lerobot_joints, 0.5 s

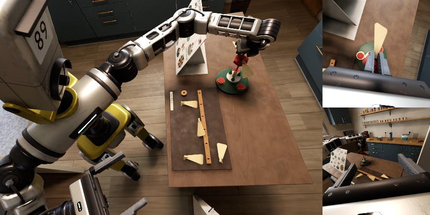R joints 38 32 -15 144 -102 60 -2, 332 -23 412, 32 94 -7, 94 -31 14, 110. L joints 91 81 -89 69 -115 105 116, 332 663 209, -30 35 -89, 75 66 0, 11. Torso joints 476. Base. Camera 440 45 793, -37 27 -89, 78 61 -14
{"right_j1.pos": 37.7, "right_j2.pos": 32.3, "right_j3.pos": -14.7, "right_j4.pos": 143.7, "right_j5.pos": -102.2, "right_j6.pos": 60.3, "right_j7.pos": -1.8, "right_grip.pos": 100, "left_j1.pos": 91.4, "left_j2.pos": 80.7, "left_j3.pos": -88.8, "left_j4.pos": 69.1, "left_j5.pos": -115.4, "left_j6.pos": 105.4, "left_j7.pos": 115.8, "left_grip.pos": 10, "t1.pos": 475.5, "forward.pos": 0.0, "left.pos": 0.0, "turn_left.pos": 0.0}

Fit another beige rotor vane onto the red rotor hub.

{"right_j1.pos": 37.8, "right_j2.pos": 32.3, "right_j3.pos": -14.8, "right_j4.pos": 143.7, "right_j5.pos": -102.2, "right_j6.pos": 60.3, "right_j7.pos": -1.8, "right_grip.pos": 100, "left_j1.pos": 94.7, "left_j2.pos": 79.5, "left_j3.pos": -86.4, "left_j4.pos": 69.1, "left_j5.pos": -117.7, "left_j6.pos": 110.7, "left_j7.pos": 114.4, "left_grip.pos": 50, "t1.pos": 475.6, "forward.pos": 0.0, "left.pos": 0.0, "turn_left.pos": 0.0}
